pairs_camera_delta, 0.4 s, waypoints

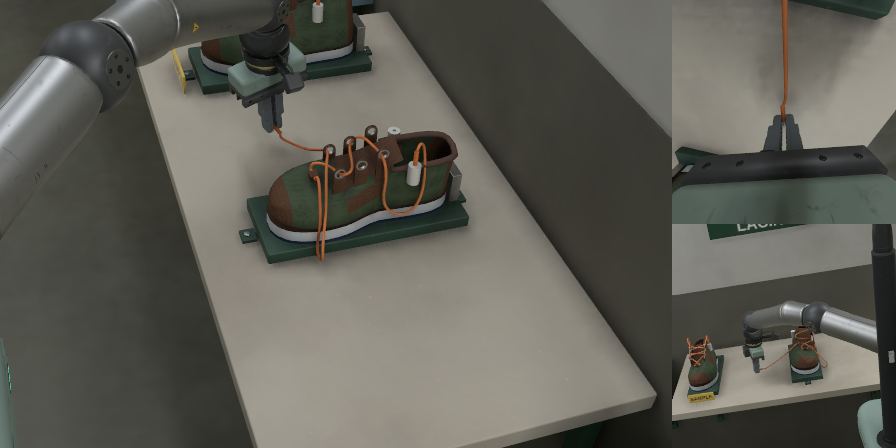R -101 -161 1474, 1 65 76, -82 44 -36, 5. Camera 932, 5 -73 -68

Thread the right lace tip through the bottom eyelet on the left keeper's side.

position x=+8 y=+24 z=-2 rotation rx=-2.2 ry=-4.4 rz=+0.5 grip=-5
